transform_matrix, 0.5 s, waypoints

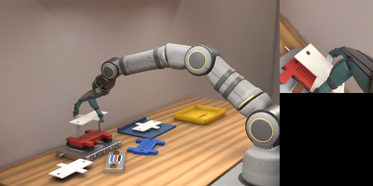R 685 42 922, 2 -5 -100, 100 4 2, 81, tips 13 -20 98, 18 98 99, 3 98 100. Base. Camera -313 1111 1337, 57 -79 -22, -81 -59 0
matrix: -0.040 0.999 0.023 0.685 0.998 0.041 -0.052 0.042 -0.053 0.021 -0.998 0.922; gripper: 0.081; thumb: 0.013 -0.020 0.098; index: 0.018 0.098 0.099; middle: 0.003 0.098 0.100
base: 0.000 0.000 0.000

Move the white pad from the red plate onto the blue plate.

matrix: -0.156 0.987 0.023 0.626 0.987 0.157 -0.034 -0.017 -0.038 0.018 -0.999 0.933; thumb: 0.012 -0.017 0.099; index: 0.018 0.091 0.102; middle: 0.003 0.095 0.101
